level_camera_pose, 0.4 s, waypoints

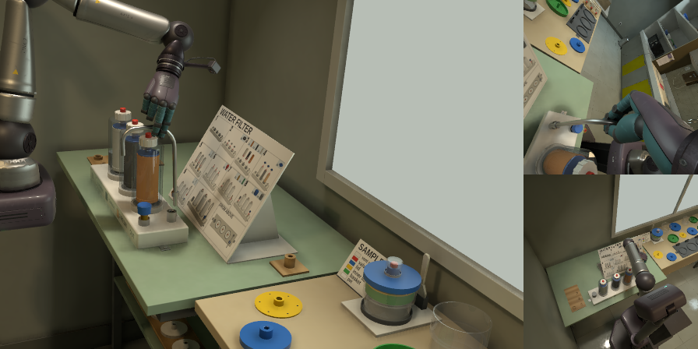R -202 468 1474, -24 97 -3, 11 0 -99, 0, tips 15 41 124, 24 49 125, 6 49 125, -10 43 56, -22 42 51. Base. Camera 744, 3 35 94, 100 -8 0
R449617618476597497511500401000t500500500i500500500m500500500r500500500l500500500 B500500500

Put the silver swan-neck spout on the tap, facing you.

R450617618471596496507498400000t501509497i499495498m500497498r500499500
